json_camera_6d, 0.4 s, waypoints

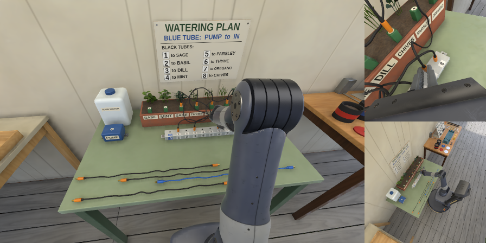R 246 7 803, 41 15 90, 82 38 -43, 12. Base. Head -6 41. Camera 609, 0 -75 -66
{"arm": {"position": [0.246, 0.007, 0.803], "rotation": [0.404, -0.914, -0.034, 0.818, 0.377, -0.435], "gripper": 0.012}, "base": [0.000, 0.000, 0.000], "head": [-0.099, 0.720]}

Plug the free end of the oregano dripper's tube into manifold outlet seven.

{"arm": {"position": [0.246, 0.016, 0.812], "rotation": [0.404, -0.914, -0.041, 0.817, 0.381, -0.433], "gripper": 0.000}, "base": [0.000, 0.000, 0.000], "head": [-0.098, 0.720]}
